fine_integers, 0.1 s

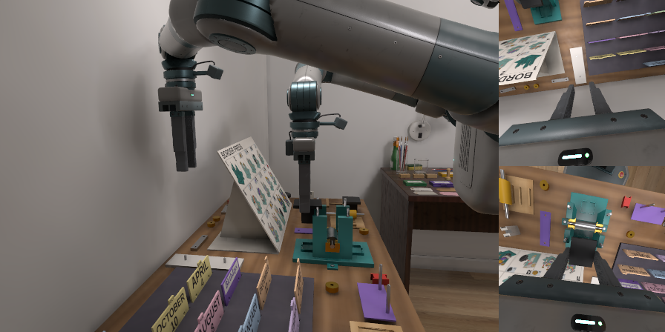R 458 46 131, 0 0 -100, -20 98 0, 57. L 691 203 248, 0 0 -100, -19 98 0, 37. Camera 281 793 363, 39 -90 -17, -92 -39 -3
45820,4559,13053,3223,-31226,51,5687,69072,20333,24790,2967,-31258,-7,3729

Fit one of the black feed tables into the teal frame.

45642,4681,10028,3009,-31248,27,4694,69075,20307,24785,2968,-31261,-34,3728
